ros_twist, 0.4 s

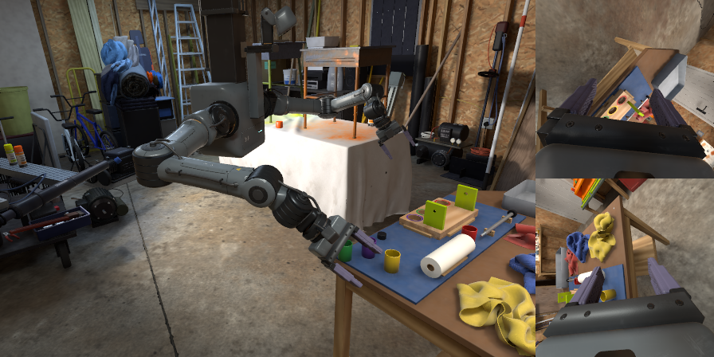R 584 -550 160, 77 13 -63, -38 -70 -60, 78. L 640 301 195, 58 5 -81, 80 14 59, 94. Base. Camera 630 -1218 613, -35 87 -35, 93 36 -4

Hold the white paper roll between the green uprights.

right_twist: {linear: {x: 0.086, y: 0.133, z: -0.018}, angular: {x: 0.58, y: 0.21, z: -0.34}}
right_gripper: {position: 0.078}
left_twist: {linear: {x: 0.000, y: 0.000, z: 0.000}, angular: {x: 0.00, y: 0.00, z: 0.00}}
left_gripper: {position: 0.094}
cmd_vel: {linear: {x: 0.000, y: 0.000}, angular: {z: 0.000}}
